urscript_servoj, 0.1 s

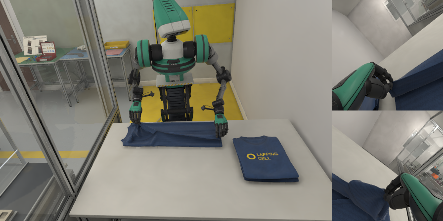R joints -31 22 3 138 0 -51 25, 378 -259 153, 32 -2 -95, 94 -9 33, 0, tips 15 45 122, 18 58 126, 4 53 124, -12 50 122, -27 51 110. L joints -11 35 -14 109 -2 -29 36, 475 246 71, 42 -3 -91, -90 8 -42, 0, tips 19 -45 122, 26 -58 126, 4 -54 124, -12 -51 122, -28 -53 109. Torso joints 371. Base. Camera 1578 -23 977, -85 -4 -53, 1 100 -8
servoj([-0.5401, 0.3777, 0.0561, 2.4118, -0.0004, -0.8980, 0.4349]) # right
rq_move(255) # right
set_thumb([0.015, 0.045, 0.122]) # right
set_index([0.018, 0.058, 0.126]) # right
set_middle([0.004, 0.053, 0.124]) # right
set_ring([-0.012, 0.050, 0.122]) # right
set_little([-0.027, 0.051, 0.110]) # right
servoj([-0.1960, 0.6109, -0.2396, 1.8987, -0.0413, -0.5056, 0.6356]) # left
rq_move(255) # left
set_thumb([0.019, -0.045, 0.122]) # left
set_index([0.026, -0.058, 0.126]) # left
set_middle([0.004, -0.054, 0.124]) # left
set_ring([-0.012, -0.051, 0.122]) # left
set_little([-0.028, -0.053, 0.109]) # left
set_torso([0.371])
set_base([0.000, 0.000, 0.0000])

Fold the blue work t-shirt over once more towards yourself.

servoj([-0.3980, 0.3988, 0.0297, 2.3591, 0.0399, -0.9895, 0.4229]) # right
set_thumb([0.020, 0.073, 0.106]) # right
set_index([0.020, 0.036, 0.116]) # right
set_middle([0.005, 0.046, 0.121]) # right
set_ring([-0.012, 0.049, 0.122]) # right
servoj([-0.1309, 0.6360, -0.2715, 1.8813, 0.0182, -0.5521, 0.6225]) # left
set_thumb([0.020, -0.073, 0.106]) # left
set_index([0.020, -0.037, 0.116]) # left
set_middle([0.004, -0.047, 0.120]) # left
set_little([-0.028, -0.052, 0.109]) # left
